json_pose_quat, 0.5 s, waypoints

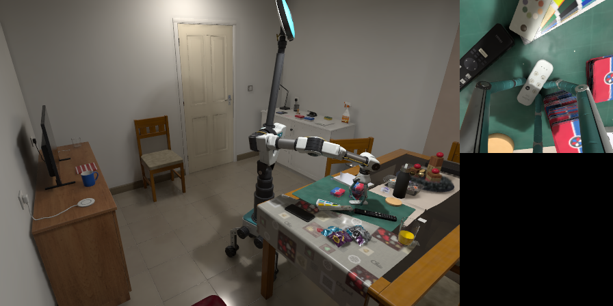R 669 75 794, 0 0 -100, -65 76 0, 36, tips 0 -32 199, 15 14 196, -15 14 197. Base. Camera 1003 -1547 1718, -61 70 -37, 75 66 -1
{"arm": {"position": [0.669, 0.075, 0.794], "rotation": [0.001, -0.345, 0.939, 0.001], "gripper": 0.036, "thumb": [0.000, -0.032, 0.199], "index": [0.015, 0.014, 0.196], "middle": [-0.015, 0.014, 0.197]}, "base": [0.000, 0.000, 0.000]}

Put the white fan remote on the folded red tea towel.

{"arm": {"position": [0.669, 0.076, 0.842], "rotation": [0.001, -0.345, 0.939, 0.002], "gripper": 0.021, "thumb": [0.000, -0.017, 0.195], "index": [0.017, 0.001, 0.196], "middle": [-0.016, 0.000, 0.196]}}
